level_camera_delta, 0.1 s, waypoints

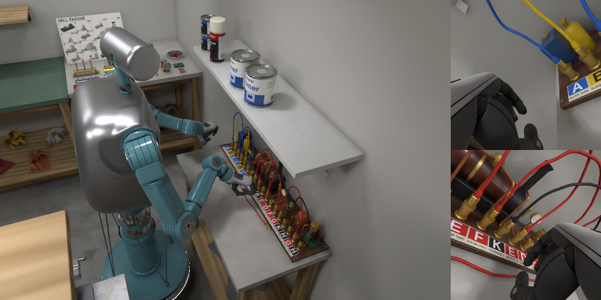R 122 1082 971, 22 97 -12, 97 -24 -9, 4, tips 18 33 107, 18 61 108, 6 44 74. L -41 1074 1356, 10 95 30, -63 29 -72, 9, tips 18 -30 107, 18 -64 107, 6 -43 74. Base. Camera 1131, 2 65 76, 100 -3 0

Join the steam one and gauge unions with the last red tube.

R502506490473469514501t500501500i500500500m500500499 L500513504504523532499t500500500i500500501m500500500 B500500500
